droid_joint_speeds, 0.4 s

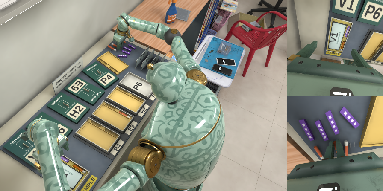R joints 117 49 -97 64 -118 101 -13, 676 -410 842, 12 -1 -99, 4 100 0, 10. L joints 165 78 -120 114 164 -140 91, 432 402 978, -1 1 -100, 0 -100 -1, 110. Torso joints 144. Base. Camera 31 617 1898, 24 -58 -78, -86 -50 11

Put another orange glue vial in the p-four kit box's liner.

[0.13, -0.01, -0.03, 0.02, -0.01, 0.13, -0.08, 0.94, 0.00, 0.00, 0.00, 0.00, 0.00, 0.00, 0.00, 0.00, 0.000, 0.000, 0.000, 0.000]
